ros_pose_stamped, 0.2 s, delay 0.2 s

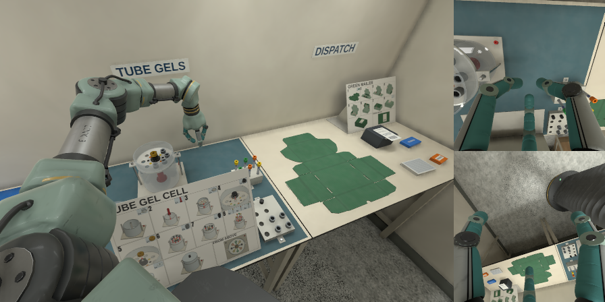R 309 -460 1345, 0 0 -100, 0 100 0, 142, tips 0 -82 147, 71 41 147, -71 41 147. L 578 503 1057, 12 2 -99, 99 -12 11, 27, tips 0 22 147, 19 -11 147, -18 -11 147. Base. Head 33 40. Camera 97 46 1549, 64 41 -65, 54 -84 0
right_pose: {position: {x: 0.3091, y: -0.4600, z: 1.3452}, orientation: {x: 0.000, y: -1.000, z: 0.000, w: 0.001}}
right_gripper: {position: 0.1421}
right_thumb: {thumb_x: 0.0000, thumb_y: -0.0818, thumb_z: 0.1467}
right_index: {index_x: 0.0707, index_y: 0.0408, index_z: 0.1467}
right_middle: {middle_x: -0.0707, middle_y: 0.0408, middle_z: 0.1467}
left_pose: {position: {x: 0.5776, y: 0.5034, z: 1.0568}, orientation: {x: 0.747, y: 0.662, z: 0.049, w: 0.032}}
left_gripper: {position: 0.0270}
left_thumb: {thumb_x: 0.0000, thumb_y: 0.0219, thumb_z: 0.1468}
left_index: {index_x: 0.0185, index_y: -0.0107, index_z: 0.1467}
left_middle: {middle_x: -0.0184, middle_y: -0.0107, middle_z: 0.1466}
base: {forward: 0.0000, left: 0.0000, turn_left: 0.000}
head: {pan: 0.572, tilt: 0.700}

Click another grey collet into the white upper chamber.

right_pose: {position: {x: 0.3086, y: -0.4606, z: 1.3450}, orientation: {x: 0.000, y: -1.000, z: 0.000, w: 0.001}}
left_pose: {position: {x: 0.6175, y: 0.3946, z: 1.0350}, orientation: {x: 0.704, y: 0.709, z: 0.035, w: 0.026}}
left_gripper: {position: 0.0274}
left_thumb: {thumb_x: 0.0000, thumb_y: 0.0222, thumb_z: 0.1461}
left_index: {index_x: 0.0184, index_y: -0.0112, index_z: 0.1465}
left_middle: {middle_x: -0.0185, middle_y: -0.0109, middle_z: 0.1466}
base: {forward: -0.0001, left: 0.0000, turn_left: 0.000}
